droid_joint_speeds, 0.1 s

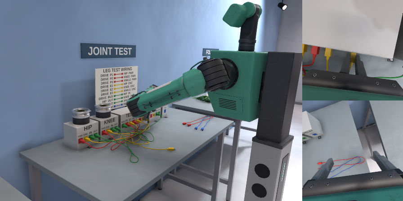R joints 113 83 -107 110 -96 75 -152, 553 -500 294, 38 0 -93, 0 -100 0, 110. L joints 61 15 -74 83 43 -87 71, 670 25 60, 32 5 -95, 14 -99 0, 14. Torso joints 692. Camera -418 1121 537, 67 -71 -22, -72 -70 4

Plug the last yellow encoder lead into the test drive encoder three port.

[0.00, -0.01, 0.00, -0.01, 0.00, 0.00, 0.00, 0.00, 0.02, -0.02, 0.02, -0.10, 0.01, 0.04, -0.07, 1.00, 0.000]
